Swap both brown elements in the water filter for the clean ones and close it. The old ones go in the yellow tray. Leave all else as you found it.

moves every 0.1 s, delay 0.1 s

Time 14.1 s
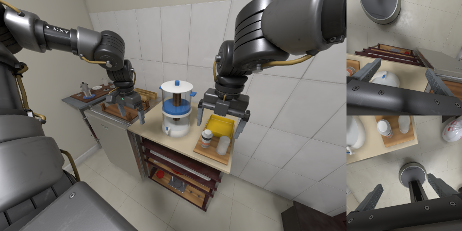C535 R539567328500600500587500450110e561481262 L456583364500600500413500550110e406495329 E530536

hold
R500498500 L500498500
R500494500e500494500 L500494500e500494500
R500488500e500487500 L500487500e500487500
R500481499e500480500 L500481500e500481501
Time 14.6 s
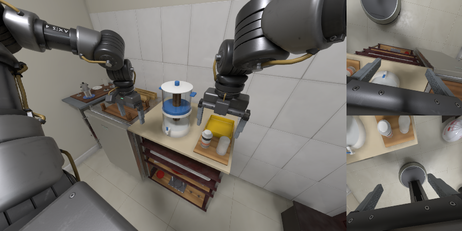C536 R539567328500600500587500450110e561481262 L456582364500600500413500550110e406495328 E530536

R500476499e500477499 L500476499e500477500
R500471499e500475498 L501471499e501474498
R501471500e500475498 L501471499e501474497
R501474500e500476499 L500474500e500476499
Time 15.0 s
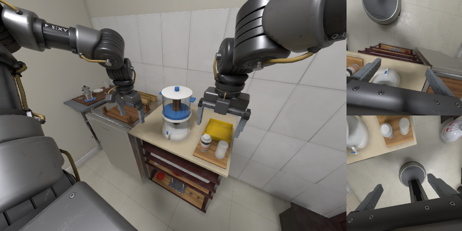C535 R539565328500600500587500450110e561481262 L456581364500600500413500550110e407495328 E530536

R501478500e500477500 L500477500e500477500
R500478500e500477500 L500478500e500477500
R500479500e500478501 L500479500e500478501
R500478499e500478500 L500478499e500478501
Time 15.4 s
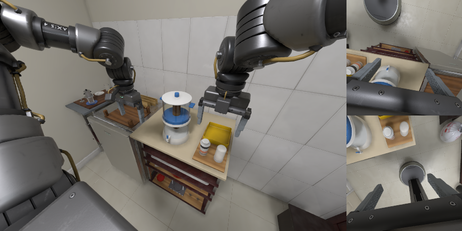C535 R539565328500600500587500450110e561480261 L456581364500600500413500550110e407494328 E530536

R500478499e500478500 L500478499e500478500
R500477499e500478500 L500477499e500477500
R500478500e500478500 L500478500e500478500
R500478500e500478500 L500478500e500478501
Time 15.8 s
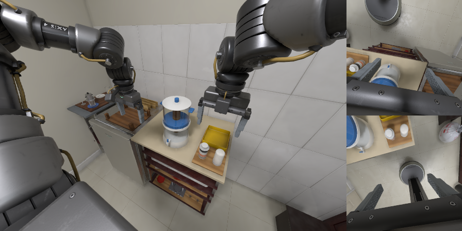C535 R539565328500600500587500450110e561481262 L456581364500600500413500550110e407495328 E530536

R500477500e500478500 L500478500e500478500
R500478500e500478500 L500478500e500478500
R500478500e500478500 L500478500e500478500
R501480499e500478501 L501480500e500479501
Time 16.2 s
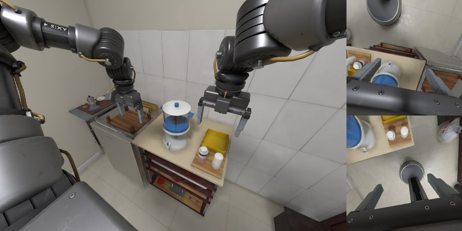C535 R539565328500600500587500450110e561481261 L456581364500600500413500550110e407495328 E530536

R500484499e501479503 L501484500e500481503
R500491500e501487503 L500491499e500488503
L500496500
hold
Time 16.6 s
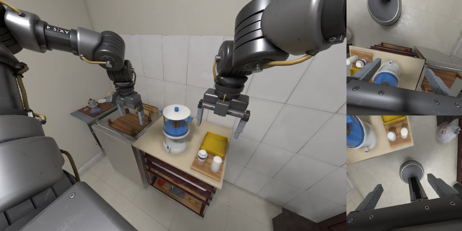C535 R539567328500600500587500450110e561481262 L456583364500600500413500550110e407495329 E530536

hold
hold
hold
hold
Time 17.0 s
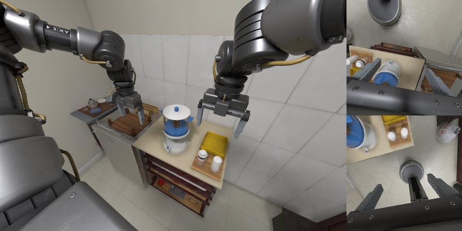C535 R539567328500600500587500450110e561481262 L456583364500600500413500550110e407495328 E530536

Re507503504
Re513506508
Re515508510
Re513509510
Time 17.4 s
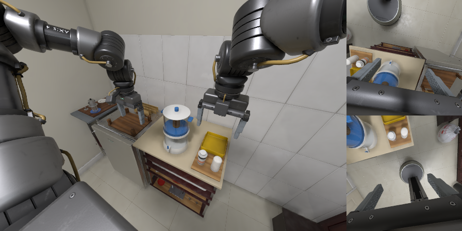C535 R539567328500600500587500450110e564482264 L456583364500600500413500550110e407495329 E530536

Re512510510
hold
hold
hold
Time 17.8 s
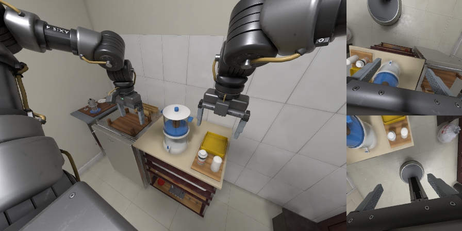C535 R539567328500600500587500450110e568485267 L456583364500600500413500550110e406495328 E530536

hold
B505500507
B515500520
L500501501 B526501536
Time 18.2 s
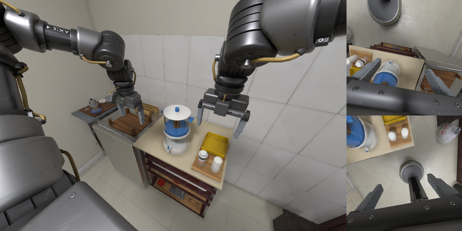C535 R539567328500600500587500450110e568485267 L456582364500600500413500550110e407495330 E530536

B536502550
L499503506 B543502559
R498502506 B549503565
B552503570
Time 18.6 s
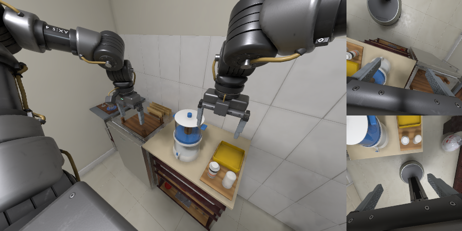C536 R539567328500600500587500450110e568485267 L455583364500600500413500550110e406495328 E530536

R498499499 B552503571
B548503566
B544503562
B537502550
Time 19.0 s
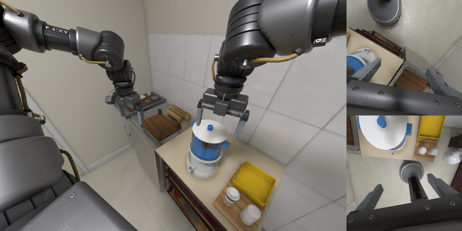C536 R538567328500600500587500450110e567485267 L455583364500600500413500550110e406495328 E530536

B528501536
R501499497 B517501523
L501498496 B507501510
R501498493 L501497495
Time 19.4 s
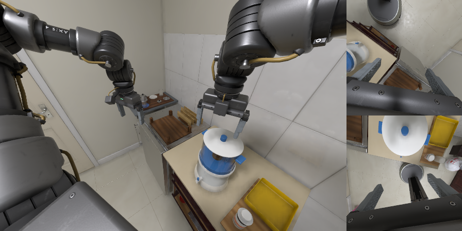C536 R539567328500600499587500450110e568485266 L455583363500600500413500550110e406495327 E530536

hold
hold
hold
hold
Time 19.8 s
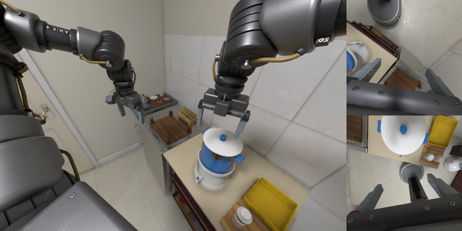C535 R539567328500600500587500450110e568485268 L456582364500600500413500550110e406495329 E530536

hold
hold
hold
hold
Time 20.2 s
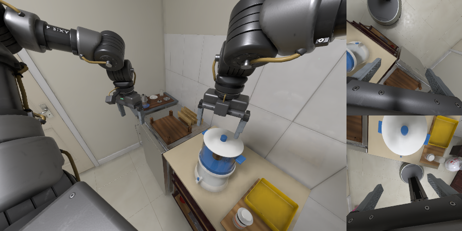C536 R539567328500600500587500450110e568485267 L456583364500600500413500550110e407495328 E530536

hold
B500500500 E497501
E479508
E449519
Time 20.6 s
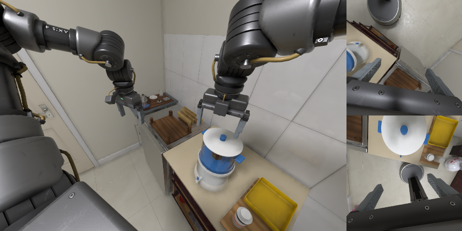C536 R538567328500600500587500451110e568485268 L455583364500600500413500549110e406495328 E529536

E415531
E391539
E383542
E395538
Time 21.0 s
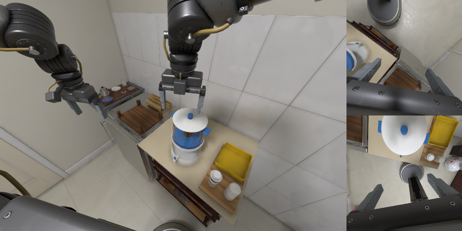C544 R496564336500600500600500491110e548483293 L405580334500600500400500509110e375492281 E505545

E425527
hold
hold
hold
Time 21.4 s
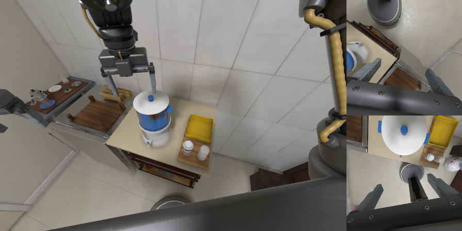C550 R471563332500600500599500516110e532481304 L384579308500600500401500484110e368491249 E491550

hold
hold
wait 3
L499499499
L497498499501499499500
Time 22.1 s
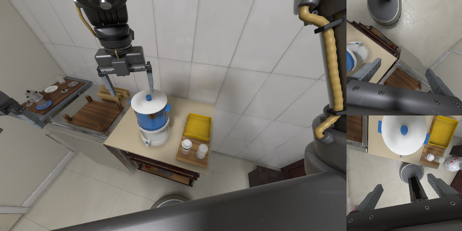C550 R470563332500600500599500517110e531481304 L383579306500600500401500483110e368491248 E490550

L494497498
L491497496502499498500
L488496495503498497500
L486496494504498497500e492505480
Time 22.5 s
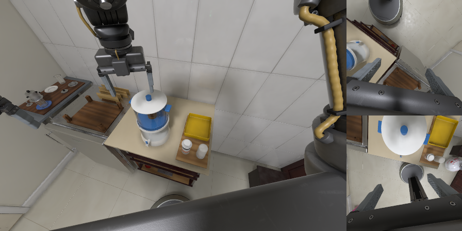C550 R470563332500600500599500517110e531481304 L379577305503600503402503481110e365493243 E490550

L484496493504498496500e492506478
L483496493505498496500e491509476
L482496492505498495500e488513474
L481498491506498494500e487516472
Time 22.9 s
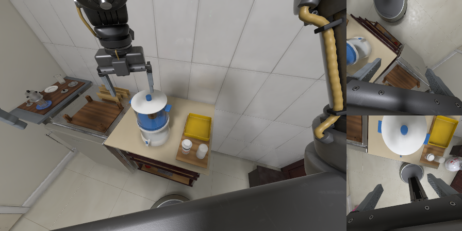C550 R470563332500600500599500517110e531481304 L372576302509599510403511479110e361496233 E490550

L481500490506498493500e486520471
L481502490507499492500e486524471
L483504490508500491500e486527472
L485507492508501490500
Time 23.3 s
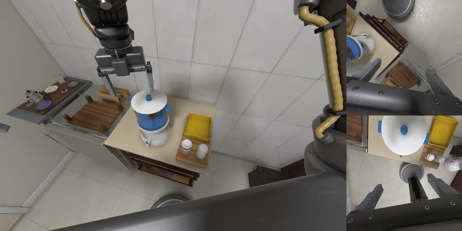C550 R470563332500600500599500517110e531481304 L366576299518597518405521479110e357503225 E490550

L488511494509502490500
L491513497509503489500
L494515500510505489500
L498517504511506489500
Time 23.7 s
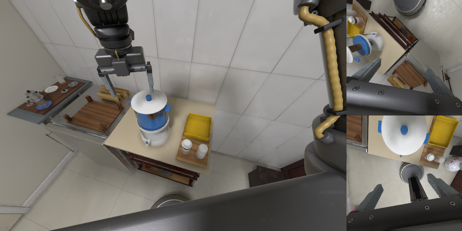C550 R470563332500600500599500517110e531481304 L361581297533590529409538486110e351517215 E490550

L503519509511508489500e487547496
L508519513511509489500e488549503
L514519519512511489500e490547511
L519517524513513490500e492545518
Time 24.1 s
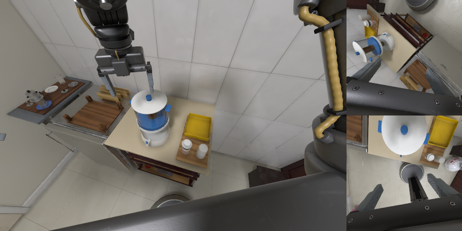C550 R470563332500600500599500517110e531481304 L364589302552576538416554506110e345540214 E490550

L524514528513515491500
L528511532513516492500e495539532
L532507535514517493500e497533538
L537501539514519495500e501526546
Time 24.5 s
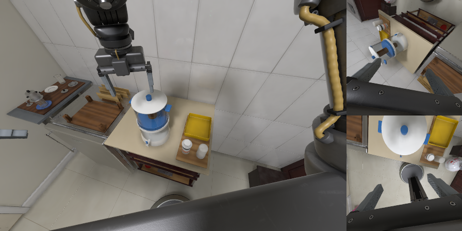C550 R470563332500600500599500517110e531481304 L372593312567564538426560530110e343552222 E490550

L540498539514520496500e503518550
L542493540514520498500e505510554
L546491541513520498500e509503557
L554494543508519498500e515499565
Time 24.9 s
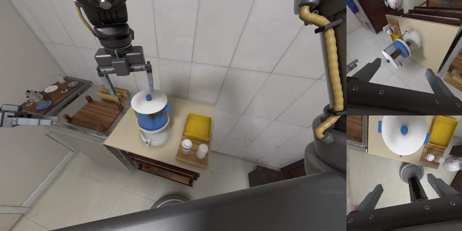C550 R470563332500600500599500517110e531481304 L388592328579554529441554560110e344560242 E490550

L560499543501517498500e520494572
L562503542495514499500e527490573
L561505538492512501500e533485569
L559504533491511503500e537480566
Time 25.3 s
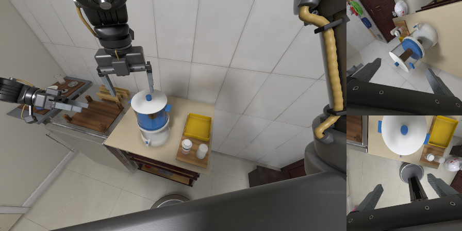C550 R470563332500600500599500517110e531481304 L411592344585551510458556572110e352558269 E490550

L554503528492510506500e540473558
L548501525493508509500e542469551
L542499523495507512500e545466545
L537497522496506514500e547463540
